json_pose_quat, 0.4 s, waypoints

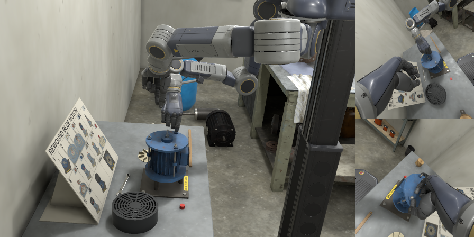R 397 -58 205, 0 0 -100, -6 100 0, 9, tips 17 29 106, 18 62 108, 6 43 74, -10 40 66, -21 39 60. L 447 195 422, 0 0 -100, -16 99 0, 3, tips 15 -38 125, 23 -55 125, 6 -56 125, -10 -40 66, -21 -39 59. Base. Camera 406 1308 898, -1 -90 -43, -100 -2 5
{"right": {"position": [0.397, -0.058, 0.205], "rotation": [0.001, 0.029, -1.000, 0.001], "gripper": 0.009, "thumb": [0.017, 0.029, 0.106], "index": [0.018, 0.062, 0.108], "middle": [0.006, 0.043, 0.074], "ring": [-0.010, 0.040, 0.066], "little": [-0.021, 0.039, 0.060]}, "left": {"position": [0.447, 0.195, 0.422], "rotation": [0.000, 0.079, -0.997, -0.001], "gripper": 0.003, "thumb": [0.015, -0.038, 0.125], "index": [0.023, -0.055, 0.125], "middle": [0.006, -0.056, 0.125], "ring": [-0.010, -0.040, 0.066], "little": [-0.021, -0.039, 0.059]}, "base": [0.000, 0.000, 0.000]}

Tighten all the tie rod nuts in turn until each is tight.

{"right": {"position": [0.397, -0.058, 0.202], "rotation": [0.001, 0.027, -1.000, 0.000], "gripper": 0.007, "thumb": [0.017, 0.030, 0.106], "index": [0.018, 0.063, 0.108], "little": [-0.021, 0.038, 0.059]}, "left": {"middle": [0.006, -0.057, 0.125]}}
